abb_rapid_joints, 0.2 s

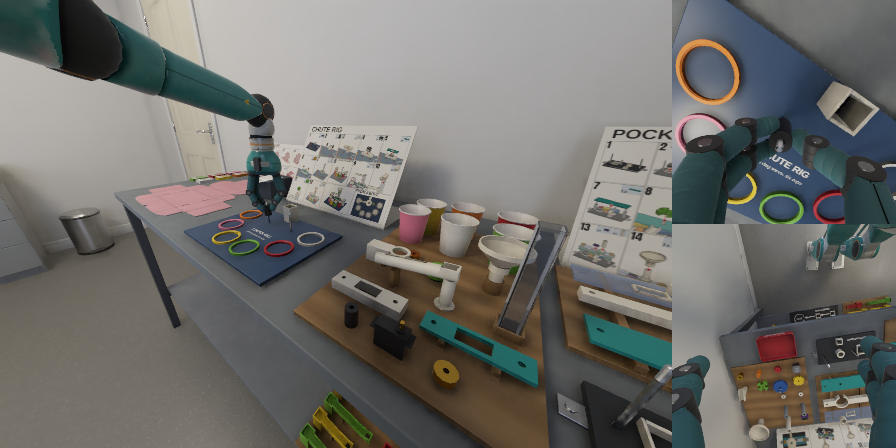R joints 99 103 -54 124 124 -106 -39, 285 -332 370, 0 0 -100, 0 100 0, 126, tips 0 -75 146, 12 74 147, -12 74 147. L joints 59 80 -64 55 -82 76 -65, 449 622 64, -2 2 -100, 60 -80 -3, 8, tips 0 13 145, 12 -12 146, -12 -12 146. Torso joints 481. Base. Head 46 24. Camera 173 66 270, 64 66 -41, 72 -70 0
T_ROB_R: MoveAbsJ [98.8,103.5,-54.5,124.3,124.4,-106.4,-38.9], vmax, fine, tool0;
T_ROB_R: g_MoveTo 126.1;
T_ROB_R: Set_thumb [0.0,-74.9,145.6];
T_ROB_R: Set_index [11.5,73.7,146.7];
T_ROB_R: Set_middle [-11.5,73.7,146.7];
T_ROB_L: MoveAbsJ [59.1,80.3,-64.4,55.4,-82.0,76.3,-65.5], vmax, fine, tool0;
T_ROB_L: g_MoveTo 8.1;
T_ROB_L: Set_thumb [0.0,13.0,144.9];
T_ROB_L: Set_index [11.5,-12.1,146.3];
T_ROB_L: Set_middle [-11.5,-12.4,146.4];
Set_torso [480.7];
Set_base [0.0,0.0,0.0];
Set_head [45.8,24.0];

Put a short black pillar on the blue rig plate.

T_ROB_R: Set_index [11.5,73.6,146.8];
T_ROB_R: Set_middle [-11.5,73.6,146.8];
T_ROB_L: MoveAbsJ [58.7,79.9,-64.5,55.0,-82.0,75.7,-65.6], vmax, fine, tool0;
T_ROB_L: g_MoveTo 0.0;
T_ROB_L: Set_thumb [0.0,1.7,140.0];
T_ROB_L: Set_index [11.5,-2.2,142.4];
T_ROB_L: Set_middle [-11.5,-2.5,142.4];
Set_base [-0.2,-0.1,0.0];
